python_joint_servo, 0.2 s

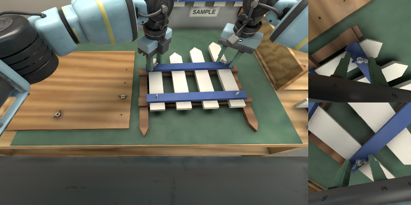R joints 113 41 -82 82 -95 93 -110, 594 -272 871, 0 1 -100, 50 87 1, 39. L joints 116 5 -86 67 -95 92 109, 580 -2 871, 0 0 -100, 74 -67 0, 39. Torso joints 362. Base. Head 0 60. Camera 196 0 1246, 50 0 -87, 0 -100 0
right.servo_j([1.980, 0.721, -1.425, 1.436, -1.665, 1.619, -1.911])
right.gripper.move(0.039)
left.servo_j([2.030, 0.089, -1.502, 1.161, -1.661, 1.603, 1.905])
left.gripper.move(0.039)
torso.move(0.362)
base.move(0.000, 0.000, 0.000)
head.move(0.001, 1.049)

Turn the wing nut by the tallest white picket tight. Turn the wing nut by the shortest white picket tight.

right.servo_j([2.000, 0.723, -1.456, 1.439, -1.651, 1.603, -2.392])
left.servo_j([2.023, 0.086, -1.491, 1.159, -1.674, 1.610, 2.392])
